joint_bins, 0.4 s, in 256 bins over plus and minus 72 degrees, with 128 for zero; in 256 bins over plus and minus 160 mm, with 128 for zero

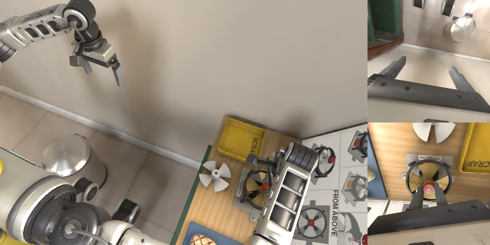R joints 95 88 -92 81 -90 93 -115, 366 -572 87, 0 0 -100, 95 32 0, 27. L joints 100 14 -74 83 -82 110 -108, 439 24 226, 0 0 -100, 0 100 0, 110. Torso joints 235. Base. Camera 73 -409 749, 50 20 -84, 41 -91 2

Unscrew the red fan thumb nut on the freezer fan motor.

124 128 133 128 128 128 46 85 128 128 128 128 128 128 128 255 127 128 128 128
